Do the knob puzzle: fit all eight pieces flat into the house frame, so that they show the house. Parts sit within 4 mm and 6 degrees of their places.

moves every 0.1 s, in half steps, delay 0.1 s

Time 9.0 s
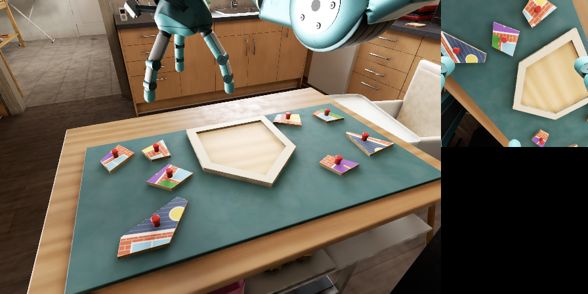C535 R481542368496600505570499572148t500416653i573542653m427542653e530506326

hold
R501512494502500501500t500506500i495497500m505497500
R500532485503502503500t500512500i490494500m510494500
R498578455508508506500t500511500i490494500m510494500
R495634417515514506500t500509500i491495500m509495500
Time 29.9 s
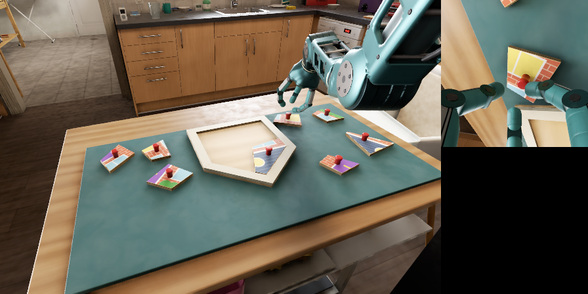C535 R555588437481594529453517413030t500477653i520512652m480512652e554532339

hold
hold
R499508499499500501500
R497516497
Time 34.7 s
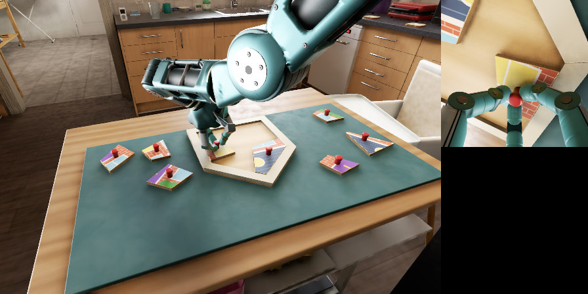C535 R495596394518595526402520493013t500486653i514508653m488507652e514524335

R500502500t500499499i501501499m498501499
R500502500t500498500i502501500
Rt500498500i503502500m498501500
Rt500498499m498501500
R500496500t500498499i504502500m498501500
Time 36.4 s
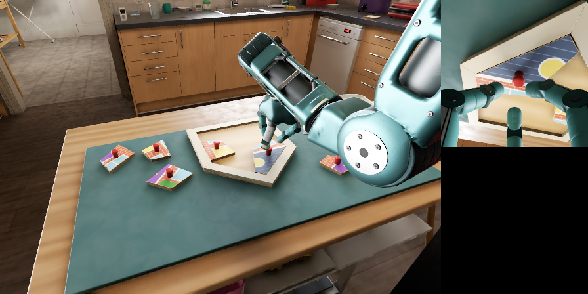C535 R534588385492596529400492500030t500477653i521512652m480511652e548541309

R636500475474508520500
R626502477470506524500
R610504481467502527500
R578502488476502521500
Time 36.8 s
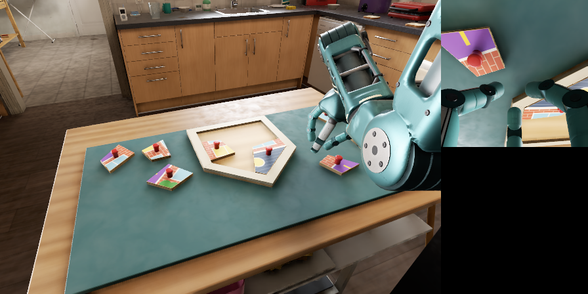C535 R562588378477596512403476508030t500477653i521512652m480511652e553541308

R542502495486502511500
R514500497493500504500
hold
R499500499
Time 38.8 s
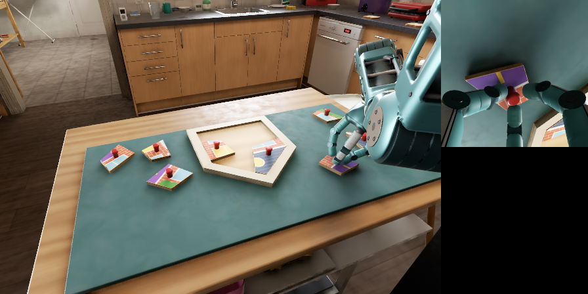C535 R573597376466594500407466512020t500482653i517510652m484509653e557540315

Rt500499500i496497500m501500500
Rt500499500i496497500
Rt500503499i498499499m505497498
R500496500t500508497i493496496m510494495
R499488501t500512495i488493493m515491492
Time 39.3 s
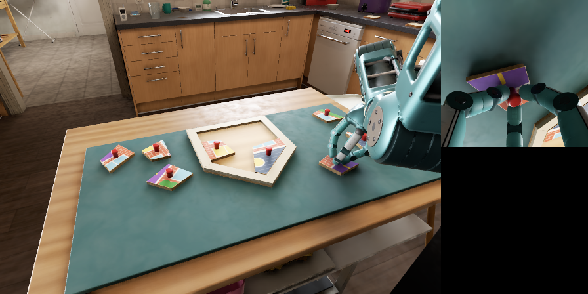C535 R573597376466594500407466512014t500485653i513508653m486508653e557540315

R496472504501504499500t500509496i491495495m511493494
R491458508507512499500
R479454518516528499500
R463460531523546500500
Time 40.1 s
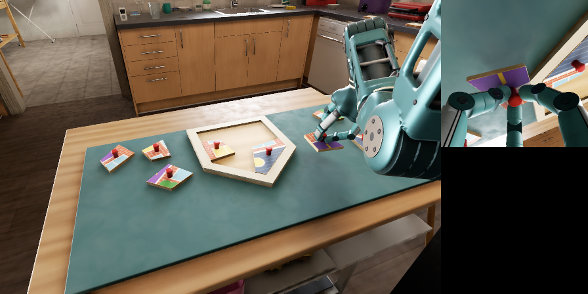C535 R562586386472590534421458545012t500486652i513507652m487507653e554541311

R443502553508564523500
R445502555504562521500t500510495i489493493m512492493
R445500555501562521500t500511495i488493493m514491492
R443498553497562523500i488492493m514491492
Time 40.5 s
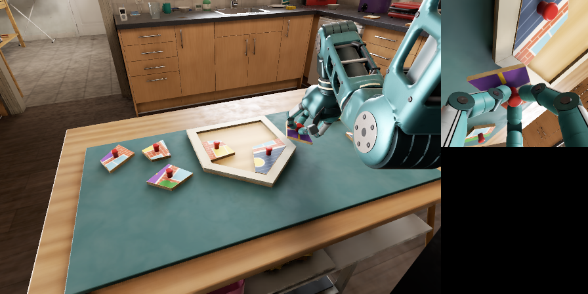C535 R550586399480583552457445572012t500486652i513507652m487507653e552540316

R443498553493562521500m514491492
R443500556489562517500m514491492
R445502558482562513500m514491492
R446504556477562511500
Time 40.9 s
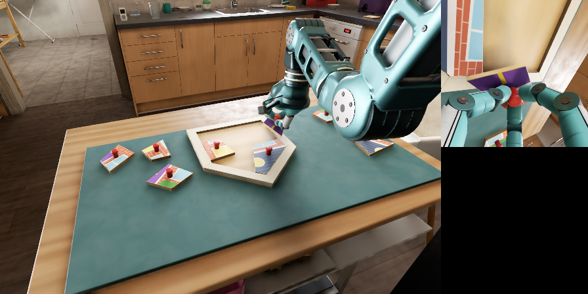C535 R537586411494584554502446584012t500486652i513507652m487507653e549536329

R450506552473560507500
R457510542473552501500
R473508527480534500500
R489506511489516500500
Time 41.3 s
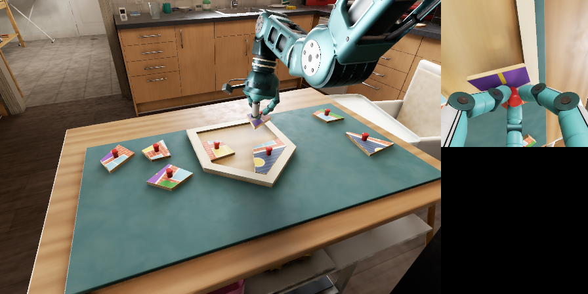C535 R526587422511592537542462583012t500486652i513507652m487507653e541524350

R496502501497506500500t500510495i490493494m512492493
R499498499500502500500t500508496i492495495m510493494
R501500499i492495495m510493494
Ri492494495m510493494
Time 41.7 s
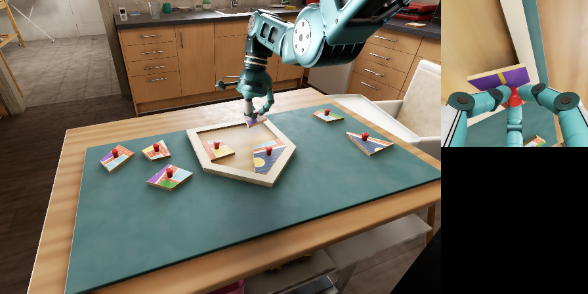C535 R525588423514594531549466581012t500486652i513507652m487507653e540520355

Rm510493494
Rm510493494
R500508497497500500500m510493494
R501516496496500499500i492494496m510493495
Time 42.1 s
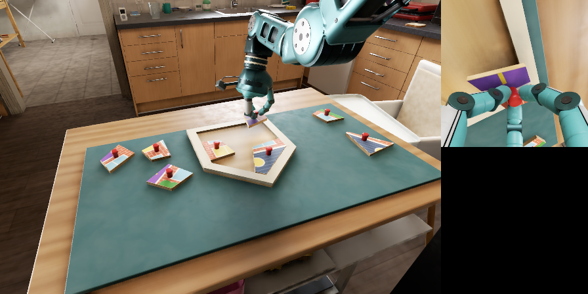C535 R525588423514594531548466581012t500486652i513507652m487507653e540520355

R500520497i492494496m510493495
R500522500i492494495m510492494
R499518501i491494495m510492494
R499514501500502500500i491494495m510492494
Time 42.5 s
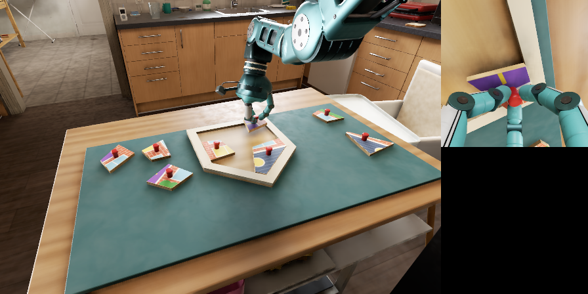C535 R525593422514595529548468581012t500486652i513508652m487507653e539519357

R501512501i492494495m510492494
R503508503t500506497i494496497m507494496
R501506504t500502499i498498499m503498499
R500506503t500499500i501500500m499500500
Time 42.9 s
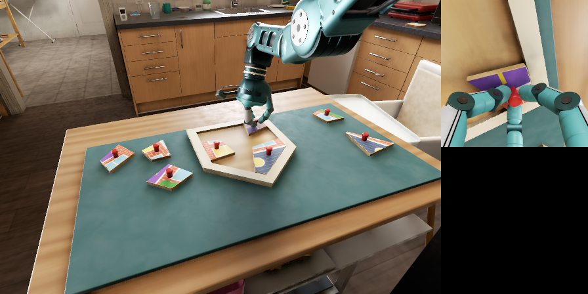C535 R525595423515595529549468581012t500486652i513507652m487507653e539517358

Rt500499500i501501500m499501500
Rt500498500i502501500m498501500
Rt500497500i502501500
Rt500496500i502501500m498501500
Ri501500500
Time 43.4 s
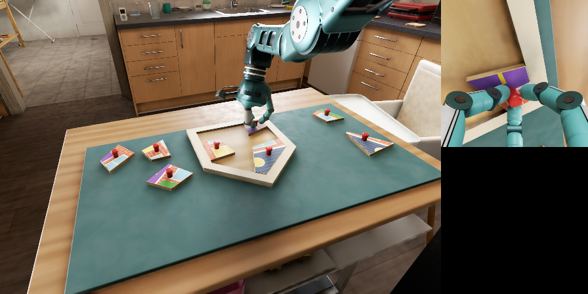C535 R525596423515595529549468581017t500484652i516509652m485509653e539516359

R500498500t500495501m498501500
R500494500t500495502
R500486500t500492501i503502500m496502499
R501472499t500495500
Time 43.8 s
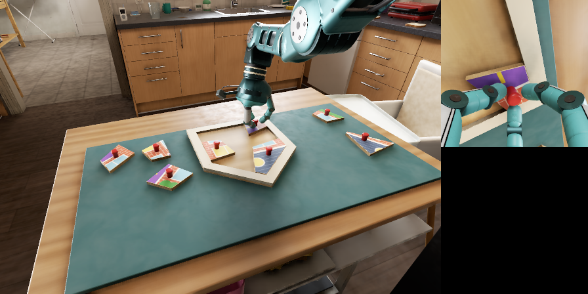C535 R525595423515595529549468581023t500479653i516509652m483510653e539517359

R511466497501504504500t500498499i503502500
R534472492504512513500t500501500
R564480482506522523500
R596490472508534528500
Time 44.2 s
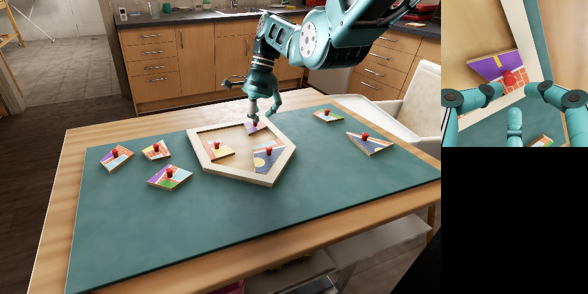C535 R530589422510595530556470577029t500476652i519511652m480512652e543521355

R622498467508546528500
R633502464507552521500
R633502464504554513500
R632502465501556507500
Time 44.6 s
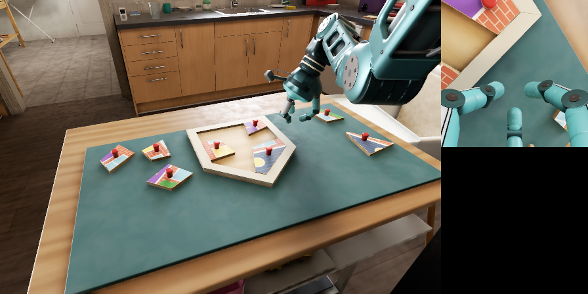C535 R556588415504594533583479551029t500477653i520511652m480512652e557531341

R632502465501558504500
R632502465503558503500
R626504465501554501500
R612506468501548501500
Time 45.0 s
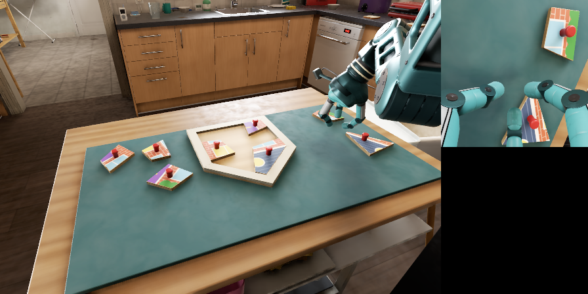C535 R586588407514594531598482510029t500477653i520511652m480512652e566534332

R586506476501538501500
R551504486501524499500
R525502494500510497500
hold
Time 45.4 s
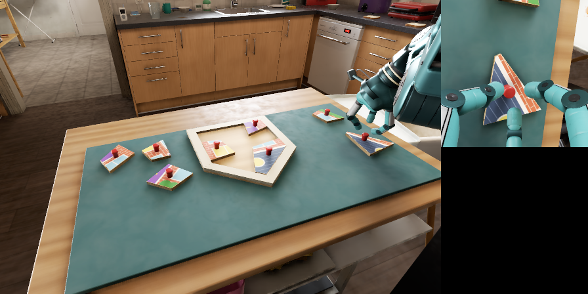C535 R602589402520594528598483486029t500477653i520511652m480512652e571534329

R500500500500502500500
hold
hold
R500500500
hold
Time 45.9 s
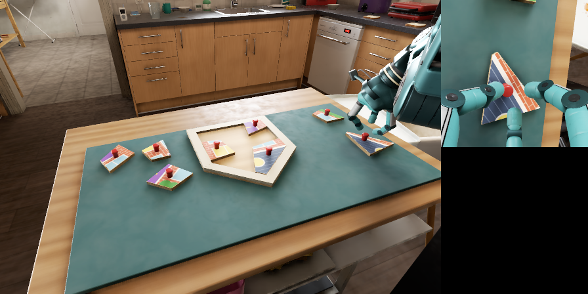C535 R603590402520594527597483485029t500477653i520511652m480512652e571534329

hold
R499500499
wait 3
R500506500500498500500
R500514500
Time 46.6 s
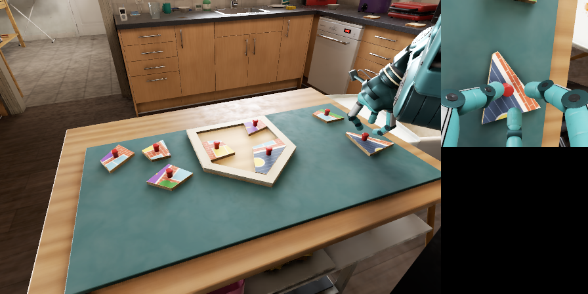C535 R602590402520594527598483486029t500477653i520511652m480512652e571534329

R500520500
R500526500t500503500i498499500m502499500
R499528499t500506500i496498500m504498500
R500524500
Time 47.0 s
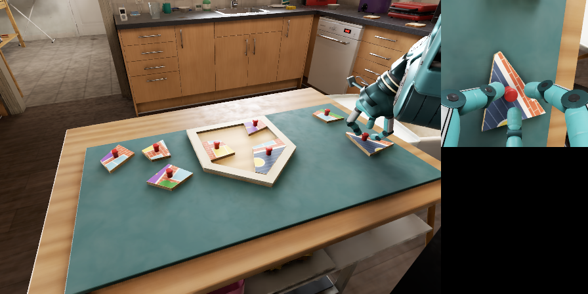C535 R602595402520594527598483486027t500478653i519511652m481511652e571534329

R500516500t500506500i496498500m504498500
R500508500t500506500i496498500m504498500
Rt500506500i496498500m504498500
Rt500500499i496498500m504498500
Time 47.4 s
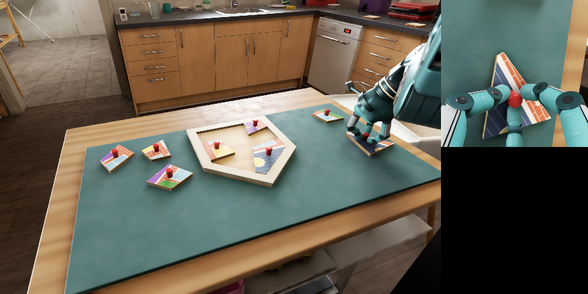C535 R602598402520594528598483486015t500486653i514508652m485509652e571534329

Rt500499499i500500499m504497500
Rt500505498i496498498m503498498
R500498500t500510497i491495496m507496496
R497488500t500513495i486492493m511493493
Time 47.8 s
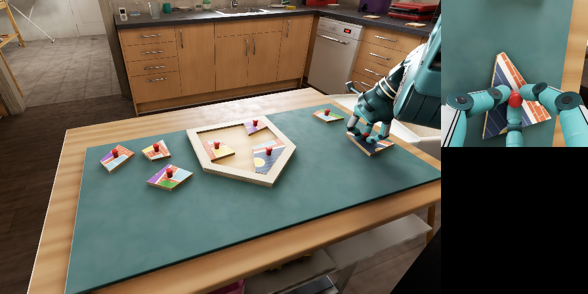C535 R602598402520594527598483486013t500486652i514508652m487507653e571534329

R490470499500498500500t500509496i490494495m509495495
R479456496500494500500
R451448487500484500500
R418448480500474500500
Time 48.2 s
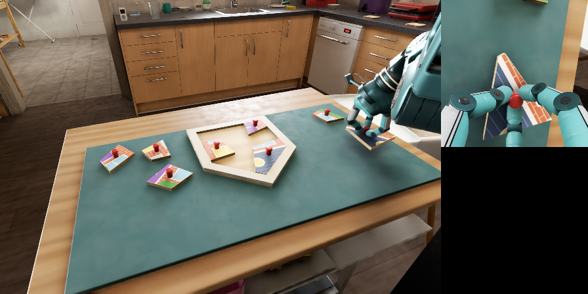C535 R599590401519594528598483490011t500488652i513507652m487507652e570535328

R391464473500466500500t500509496i489493494m510494494
R377480470500462500500t500510495i488492493m511493493
R371492470500462500500t500511495i486492492m513493493
R370500471500460500500
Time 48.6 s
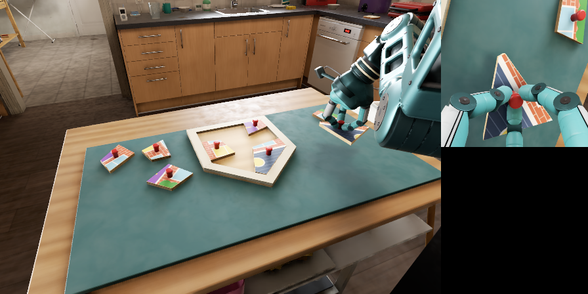C535 R574583395512594533597483515011t500488652i513507652m488507652e561539321

R371502470499460501500
R371500470499460501500
R371500470500460503500
R371502470500460503500
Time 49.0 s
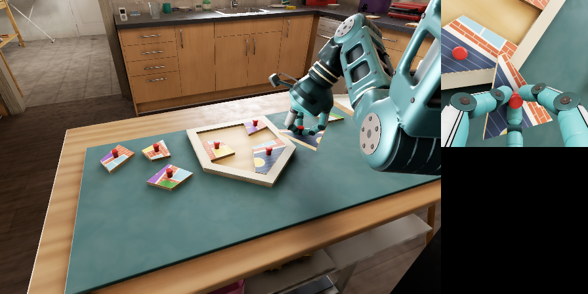C535 R546583389502594534588482543011t500488653i513507652m488507652e554541313

R370508471501460501500
R373514471500460500500
R387520474499464501500
R404520480500470503500
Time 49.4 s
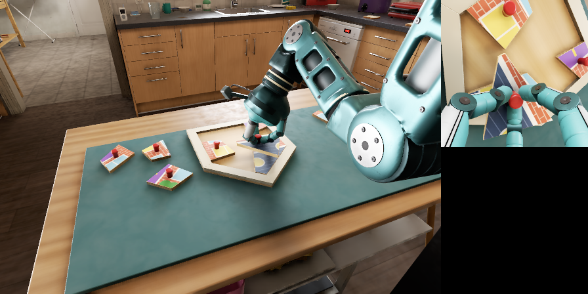C535 R518585382492594534572482567011t500488653i513507652m488507652e550541311

R436516487500480503500
R466510494499490501500
Rt500509495i489493493m510494494
Rt500508496i491494494m508495495
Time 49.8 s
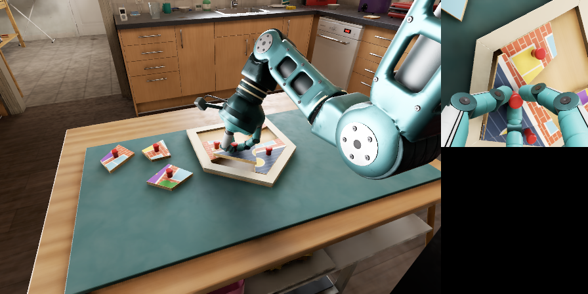C535 R505589379488594532563483576011t500488653i513507652m488507652e547540313

Ri491494495
R500500500i491494495
Ri491494495
R499504501499498501500
R499508501497498503500
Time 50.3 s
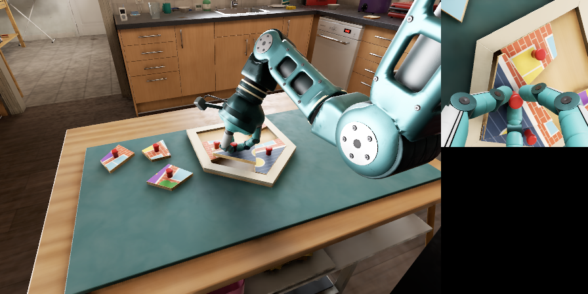C535 R505589379487594532563483576011t500488652i513507652m487507652e547540313

R499512501497498503500
R497514500
R497516500499500501500
R500516500
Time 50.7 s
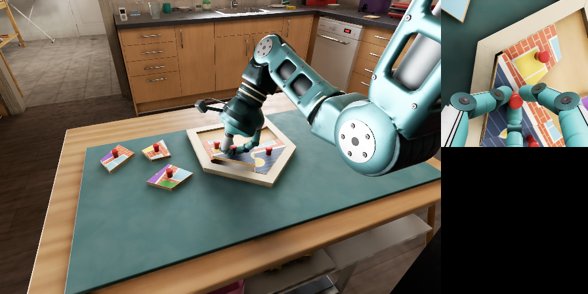C535 R505591379485594530562485577011t500488652i513507652m487507652e547540314

R500516500
R500514500
R500512500
R499508501t500506498i493495497m507496497
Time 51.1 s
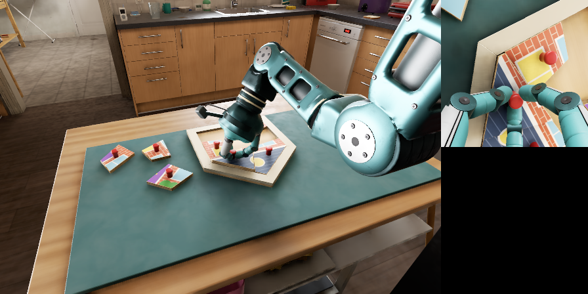C535 R505595379485594529562486577011t500488652i513507652m487507652e547540314

R499506501t500502499i498498499m502499499
R500504500t500499500i501500500m499500500
R500502500t500499500m499501500
Rt500498500i501501500m498501500
